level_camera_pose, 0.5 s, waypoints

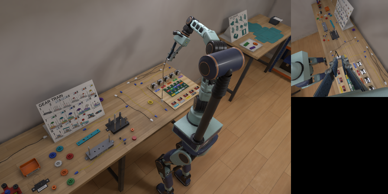R 267 931 1349, -42 86 -29, -57 0 82, 16. Base. Camera 1384, 7 71 70, 100 -9 0
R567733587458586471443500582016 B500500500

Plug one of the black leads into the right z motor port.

R567733587458586471443500582000
